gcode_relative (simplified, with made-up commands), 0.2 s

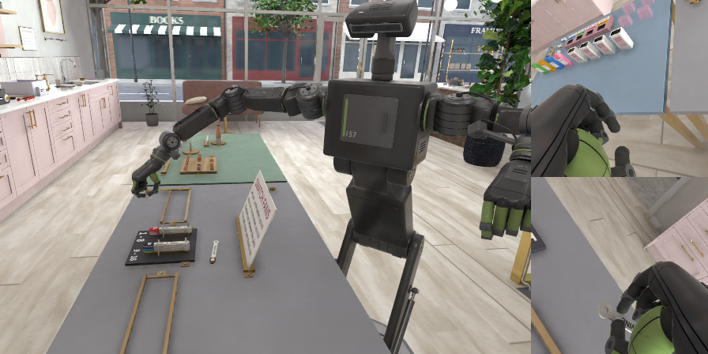R 403 -675 67, 0 -1 -100, 94 -33 0, 1, tips 18 34 106, 18 57 108, 6 44 67, -10 41 59, -21 41 54. L 428 369 267, 1 0 -100, -98 19 -1, 8, tips 17 -30 107, 18 -64 108, 7 -43 74, -10 -40 66, -22 -39 60. Base. Camera 1119 382 561, -76 -56 -32, -60 80 2

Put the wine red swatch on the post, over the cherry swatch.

T1 G91 G1 X6.5 Y40.3 Z18.9 A-0.2 B0.1 C11.0 S0.0
T2 G91 G1 X-0.4 Y0.2 Z0.1 A0.0 B0.0 C0.0 S8.4
